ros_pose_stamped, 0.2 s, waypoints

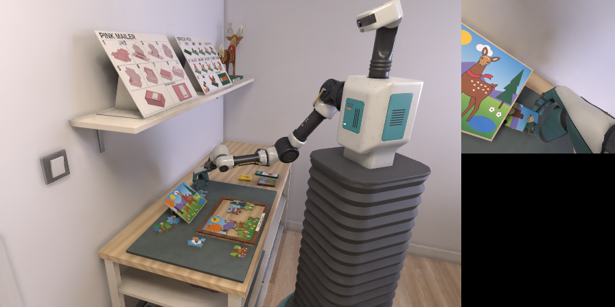R 494 -512 57, 0 0 -100, 71 -70 0, 21, tips 15 29 124, 24 65 126, 6 65 125, -10 40 66, -21 39 60. Base. Camera 784 775 742, -31 -88 -36, -95 32 1
pose: {position: {x: 0.4939, y: -0.5116, z: 0.0566}, orientation: {x: 0.923, y: 0.385, z: 0.000, w: 0.001}}
gripper: {position: 0.0206}
thumb: {thumb_x: 0.0148, thumb_y: 0.0290, thumb_z: 0.1243}
index: {index_x: 0.0239, index_y: 0.0646, index_z: 0.1257}
middle: {middle_x: 0.0058, middle_y: 0.0647, middle_z: 0.1250}
ring: {ring_x: -0.0101, ring_y: 0.0405, ring_z: 0.0657}
little: {little_x: -0.0214, little_y: 0.0393, little_z: 0.0596}
base: {forward: 0.0000, left: 0.0000, turn_left: 0.000}

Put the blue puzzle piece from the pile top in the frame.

pose: {position: {x: 0.4933, y: -0.5109, z: 0.0482}, orientation: {x: 0.923, y: 0.385, z: -0.001, w: 0.001}}
gripper: {position: 0.0116}
thumb: {thumb_x: 0.0148, thumb_y: 0.0340, thumb_z: 0.1243}
index: {index_x: 0.0239, index_y: 0.0586, index_z: 0.1248}
middle: {middle_x: 0.0058, middle_y: 0.0607, middle_z: 0.1250}
ring: {ring_x: -0.0100, ring_y: 0.0405, ring_z: 0.0651}
little: {little_x: -0.0210, little_y: 0.0395, little_z: 0.0597}
